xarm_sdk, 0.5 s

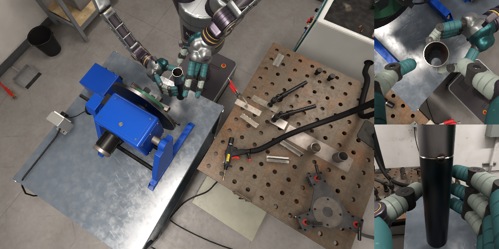R 589 168 1127, 18 98 -1, 98 -18 0, 48, tips 0 -39 232, 37 37 235, 0 37 235, -37 37 235. L 569 196 1303, 38 -39 -84, -71 -70 1, 80, tips 0 55 231, 37 -164 207, 0 -53 234, -37 -164 206. Camera 1091 591 2332, -25 -20 -95, -53 85 -4
right.set_servo_cartesian([589.1, 168.3, 1127.3, -171.0, -89.5, 70.9])
right.set_gripper_position(202)
right.move_thumb(0.0, -39.1, 231.7)
right.move_index(36.8, 37.0, 234.6)
right.move_middle(0.0, 37.0, 234.5)
right.move_ring(-36.8, 37.0, 234.6)
left.set_servo_cartesian([568.9, 196.0, 1303.1, 179.5, -32.9, -45.2])
left.set_gripper_position(337)
left.move_thumb(0.0, 55.4, 231.4)
left.move_index(36.8, -164.0, 206.7)
left.move_middle(0.0, -52.8, 234.3)
left.move_ring(-36.8, -164.0, 206.4)

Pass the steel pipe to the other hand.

right.set_servo_cartesian([588.5, 168.2, 1129.0, -173.6, -89.5, 73.6])
right.set_gripper_position(139)
right.move_thumb(0.0, -17.0, 224.7)
right.move_index(36.9, 25.1, 231.6)
right.move_middle(0.0, 25.2, 231.4)
right.move_ring(-36.9, 25.2, 231.4)
left.set_servo_cartesian([585.2, 179.2, 1266.4, 180.0, -32.8, -45.0])
left.set_gripper_position(287)
left.move_thumb(0.0, 49.8, 231.5)
left.move_index(36.9, -163.6, 206.8)
left.move_middle(0.0, -45.9, 234.4)
left.move_ring(-36.9, -163.7, 206.7)
